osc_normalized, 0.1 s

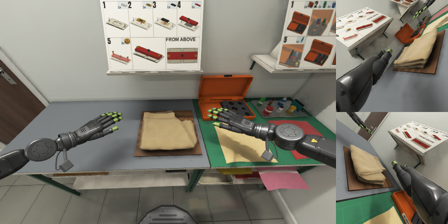R 447 -251 124, 37 34 -86, 54 68 50, 28, tips 55 104 74, 26 141 100, 4 153 102, -17 145 97, -40 123 85. L 426 267 114, 41 -30 -87, -63 60 -50, 29, tips 56 -104 74, 27 -143 96, 4 -153 101, -17 -145 97, -40 -123 85. Base. Head 0 41. Camera 104 0 583, 71 0 -70, 0 -100 0

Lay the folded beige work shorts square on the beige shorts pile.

done
